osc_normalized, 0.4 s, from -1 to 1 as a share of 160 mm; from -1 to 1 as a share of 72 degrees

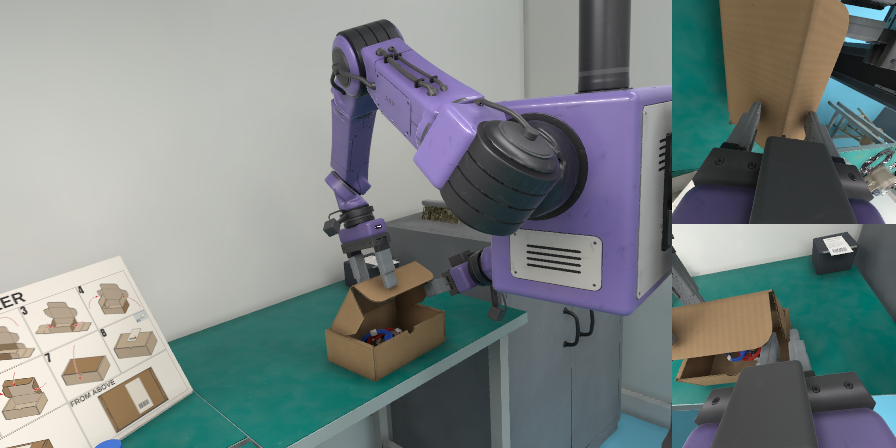R 416 -106 122, 89 -3 -45, -3 -100 1, 18. L 461 21 163, -29 1 -96, -96 4 29, 64. Base. Camera -206 752 504, 71 -67 -21, -70 -71 -9

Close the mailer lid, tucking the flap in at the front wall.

[-0.026, -0.307, 0.021, -0.241, -0.027, 0.108, 0.56, -0.017, 0.001, -0.055, -0.005, -0.155, 0.000, -0.20, 0.000, 0.000, 0.000]
